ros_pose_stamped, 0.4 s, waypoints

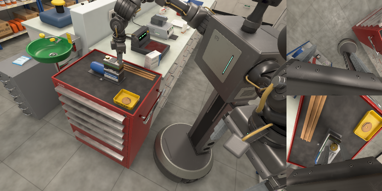R 582 -219 1048, 0 0 -100, -8 100 0, 34. L 421 478 1255, 0 0 -100, 0 -100 0, 110. Camera 664 564 1576, -22 -66 -72, -97 21 10
right_pose: {position: {x: 0.5817, y: -0.2188, z: 1.0477}, orientation: {x: -0.043, y: 0.999, z: 0.000, w: 0.000}}
right_gripper: {position: 0.0336}
left_pose: {position: {x: 0.4205, y: 0.4785, z: 1.2554}, orientation: {x: 1.000, y: 0.000, z: 0.000, w: 0.000}}
left_gripper: {position: 0.1100}

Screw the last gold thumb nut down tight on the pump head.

right_pose: {position: {x: 0.5817, y: -0.2202, z: 1.0471}, orientation: {x: -0.198, y: 0.980, z: 0.001, w: 0.000}}
right_gripper: {position: 0.0388}
left_pose: {position: {x: 0.4203, y: 0.4778, z: 1.2556}, orientation: {x: 1.000, y: 0.000, z: 0.000, w: 0.000}}
